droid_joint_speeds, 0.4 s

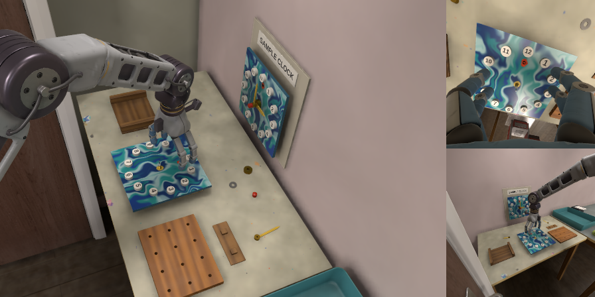R joints -29 44 81 1 55 99, 866 319 893, -1 1 -100, 34 -94 -1, 102, tips 18 -59 147, 18 59 147, -18 59 147, -18 -59 146. Torso joints 371. Base. Camera 630 -412 1723, 32 60 -73, 91 -40 7

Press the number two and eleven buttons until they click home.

[-0.04, 0.02, -0.01, -0.02, -0.01, -1.36, 0.19, 0.000, 0.000, 0.000, 0.000, 0.000, 0.000, 0.000, 0.000, 0.000, 0.000, 0.000, 0.000, 0.000, 0.000, 0.000, 0.000]
